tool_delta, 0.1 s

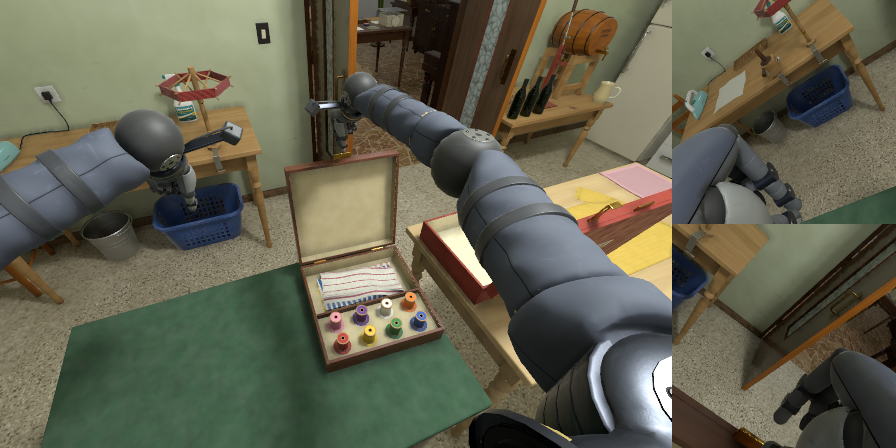R 14 419 768, 4 99 11, -29 -9 95, 7, tips 15 31 125, 16 62 126, 6 43 74, -10 41 66, -21 39 60. L -275 368 455, -5 100 7, 51 9 -86, 0, tips 14 -39 124, 19 -49 125, 6 -44 68, -10 -41 61, -21 -40 55. Base. Head -28 43. Camera 1625, 0 68 73, 100 0 0

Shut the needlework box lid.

R500500501500500500499t500501499i500500500m500500499r500500500l500500500 L500500500t501495498i500497500m500500501r500500500l500500500 B500500500
